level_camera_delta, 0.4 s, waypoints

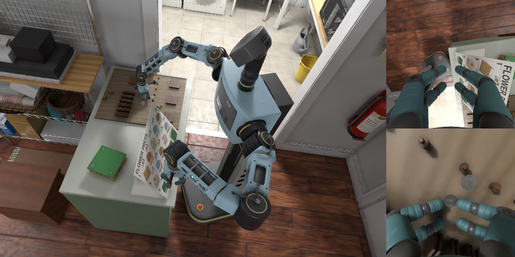R -207 1321 1124, 0 100 0, 40 0 -92, 18, tips 19 -17 109, 19 17 109, -19 17 109, -19 -17 109. L 15 990 417, 1 100 0, -97 1 25, 15, tips 18 15 131, 19 -16 131, -19 -15 131, -19 16 131. Base. Camera 2142, 8 83 56, 100 -9 0

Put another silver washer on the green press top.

R500501499500499500493t500505500i500495500m500495500r500505500 L500500501501500501501t500501500m500500500r500500500 B500499500
